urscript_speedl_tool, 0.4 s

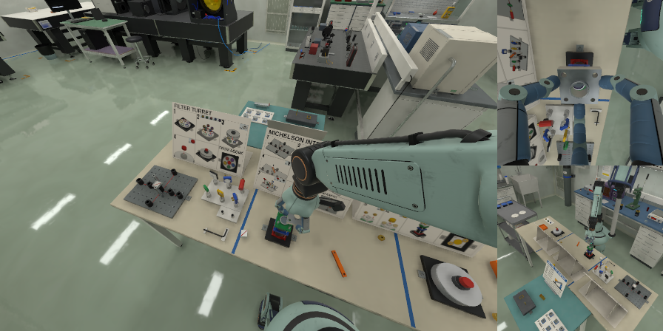R 140 496 203, 4 100 0, -74 3 -67, 51, tips 0 -39 146, 33 18 146, -21 11 145. Base. Camera 699, 0 78 63, 100 0 0

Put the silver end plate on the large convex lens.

speedl(in_tool([0.000, 0.000, 0.000, 0.00, 0.00, 0.00]), a=5)
rq_move(191)
set_thumb([0.000, 0.000, 0.000])
set_index([0.000, 0.000, 0.000])
set_middle([0.000, 0.000, 0.000])
set_base([-0.002, 0.069, 0.004])
